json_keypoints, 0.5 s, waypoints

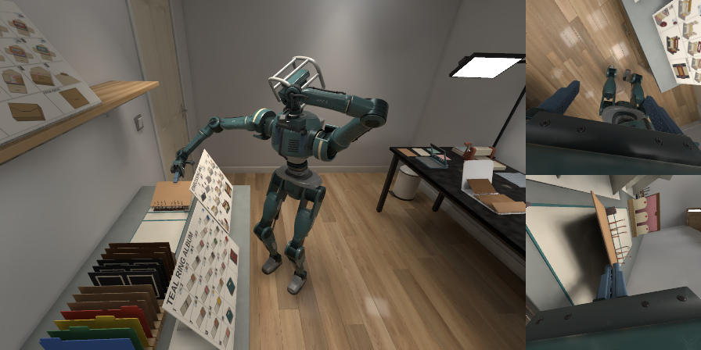R 524 -476 916, 66 66 -35, 25 25 94, 0. L 313 163 1270, 0 0 -100, 0 -100 0, 110. Base. Camera 1075 688 1649, -65 -57 -50, -67 74 2
{"right": {"points": [444.5, -554.9, 958.2, 521.5, -478.2, 906.2, 526.7, -473.2, 925.2]}, "left": {"points": [312.6, 163.2, 1389.5, 312.8, 98.1, 1269.6, 312.6, 228.1, 1269.5]}, "base": [0.0, 0.0, 0.000]}

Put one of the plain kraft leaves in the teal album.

{"right": {"points": [444.5, -554.9, 947.7, 521.7, -478.3, 895.8, 526.8, -473.4, 914.5]}, "left": {"points": [312.6, 163.2, 1389.6, 312.7, 98.2, 1269.6, 312.5, 228.2, 1269.5]}, "base": [0.8, 0.1, 0.000]}
